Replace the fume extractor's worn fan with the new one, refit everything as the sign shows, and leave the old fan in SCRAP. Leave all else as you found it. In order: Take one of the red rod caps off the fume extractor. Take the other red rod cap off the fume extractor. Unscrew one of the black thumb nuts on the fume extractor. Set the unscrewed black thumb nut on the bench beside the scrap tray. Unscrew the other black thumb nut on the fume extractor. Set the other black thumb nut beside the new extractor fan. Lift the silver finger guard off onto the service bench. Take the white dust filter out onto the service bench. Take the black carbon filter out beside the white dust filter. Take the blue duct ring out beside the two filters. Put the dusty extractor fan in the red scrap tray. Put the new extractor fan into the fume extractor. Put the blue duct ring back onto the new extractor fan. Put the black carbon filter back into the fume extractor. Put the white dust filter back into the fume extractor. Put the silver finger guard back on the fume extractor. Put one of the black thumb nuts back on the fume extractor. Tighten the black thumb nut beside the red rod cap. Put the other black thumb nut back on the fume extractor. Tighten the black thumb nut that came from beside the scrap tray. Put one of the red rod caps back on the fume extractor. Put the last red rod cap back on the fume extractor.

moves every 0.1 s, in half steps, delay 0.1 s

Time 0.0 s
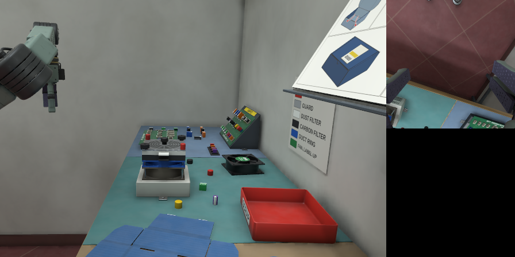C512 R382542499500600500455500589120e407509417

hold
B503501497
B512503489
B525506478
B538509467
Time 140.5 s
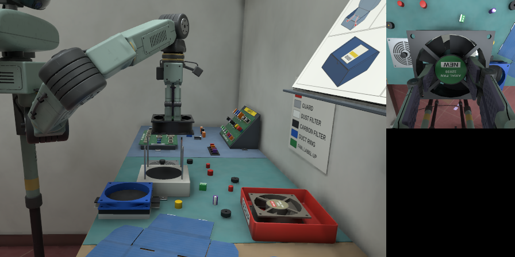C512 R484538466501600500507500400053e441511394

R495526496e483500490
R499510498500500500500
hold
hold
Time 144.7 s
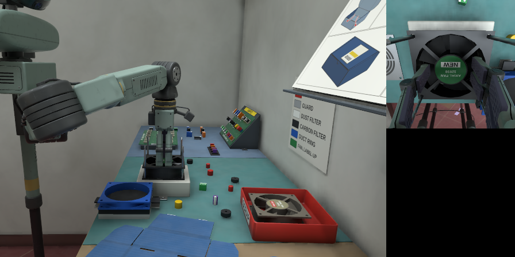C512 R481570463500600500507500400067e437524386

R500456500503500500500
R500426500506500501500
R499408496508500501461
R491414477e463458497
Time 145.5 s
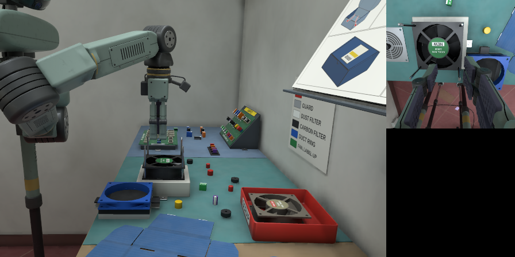C512 R477548451500600506507506400039e425515383

R461518390e382506476
R464532398e384504485
R465548402501500502500e390512490
R467558413e403516495
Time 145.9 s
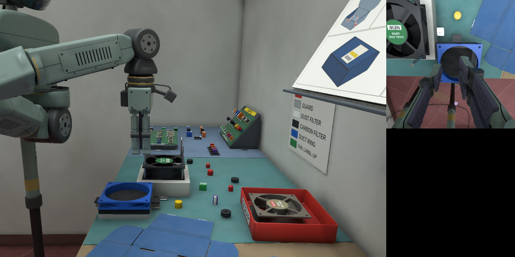C512 R469553429500600505507505400028e400517378

R471562418501500502500e414518500
R476550436e437518501
R484534457500500500500
R493518476500500500500
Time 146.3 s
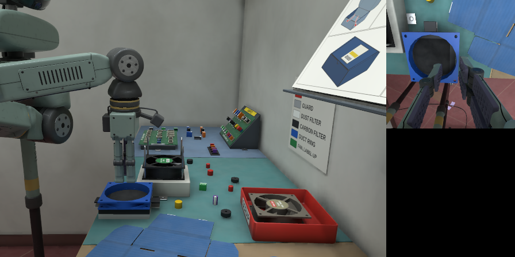C512 R463564414499600507507507400028e382522377

hold
hold
hold
hold
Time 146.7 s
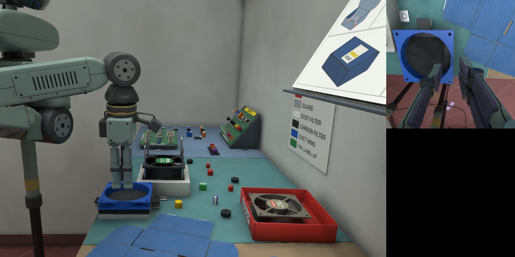C512 R463566412499600507507507400028e380524377

R498518501
R498538501
R500556500
R500562500
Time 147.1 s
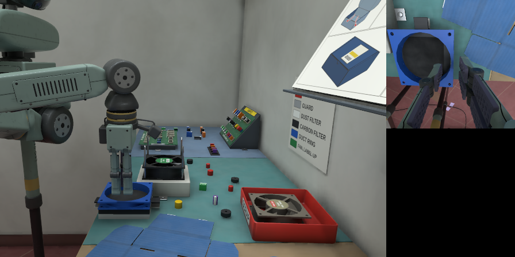C512 R462571412499600507507507400028e380525376

R498552501
R500532500
R500516500
hold
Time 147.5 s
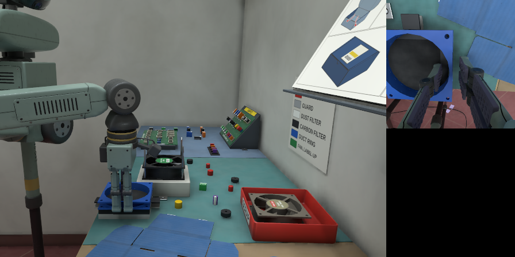C512 R462581412499600507507507400028e379531375

hold
R500500500500500500472
hold
hold
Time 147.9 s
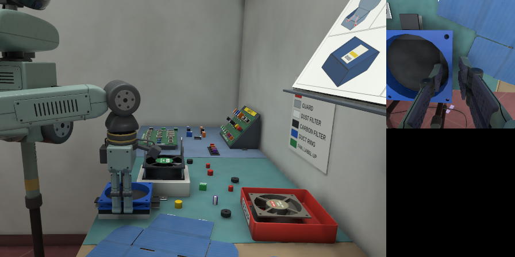C512 R462581412499600507507507400024e379531375

hold
hold
hold
hold
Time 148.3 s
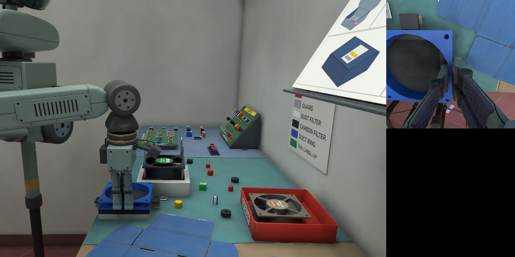C512 R462581412499600507507507400004e379531375

hold
hold
hold
R500480500
R500456500
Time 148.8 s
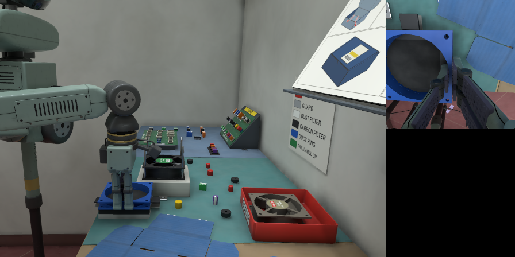C512 R462581412499600507507507400003e379531375

R500428500
R500406500
R500392500
R502392503
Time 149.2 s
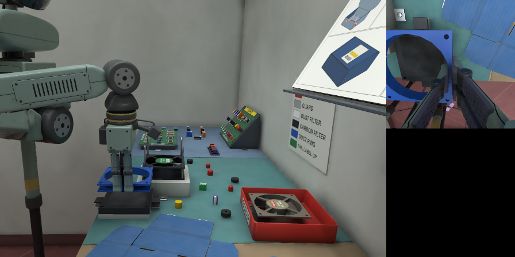C512 R462567412500600506507506400003e380524377

R513410525
R526430550
R539458575
R549478590e593482503
